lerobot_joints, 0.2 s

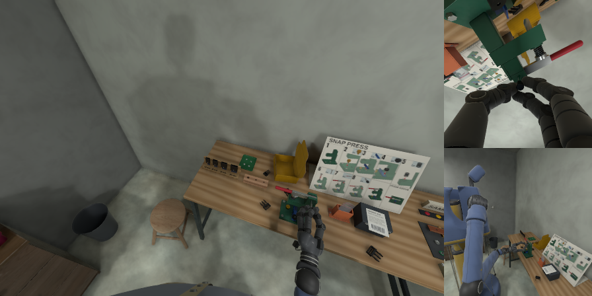R joints -18 41 -48 124 70 -1 -46, 535 -308 169, 97 -20 10, 12 84 53, 0, tips 0 -11 176, 15 16 177, -15 -1 174. Torso joints 859. Base. Camera 130 10 878, 70 15 -70, 20 -98 0
{"j1.pos": -18.0, "j2.pos": 40.6, "j3.pos": -48.0, "j4.pos": 123.9, "j5.pos": 70.1, "j6.pos": -1.0, "j7.pos": -46.4, "grip.pos": 0, "thumb_x.pos": 0.0, "thumb_y.pos": -10.7, "thumb_z.pos": 175.8, "index_x.pos": 15.2, "index_y.pos": 16.1, "index_z.pos": 177.3, "middle_x.pos": -15.2, "middle_y.pos": -1.4, "middle_z.pos": 173.8, "t1.pos": 859.0, "forward.pos": 0.0, "left.pos": 0.0, "turn_left.pos": 0.0}

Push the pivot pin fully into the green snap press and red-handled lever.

{"j1.pos": -18.1, "j2.pos": 40.1, "j3.pos": -47.4, "j4.pos": 123.8, "j5.pos": 69.8, "j6.pos": -1.2, "j7.pos": -42.7, "grip.pos": 0, "thumb_x.pos": 0.0, "thumb_y.pos": 9.7, "thumb_z.pos": 165.8, "index_x.pos": 15.2, "index_y.pos": -17.0, "index_z.pos": 159.1, "middle_x.pos": -15.2, "middle_y.pos": -12.4, "middle_z.pos": 167.6, "t1.pos": 859.0, "forward.pos": 0.0, "left.pos": 0.0, "turn_left.pos": 0.0}
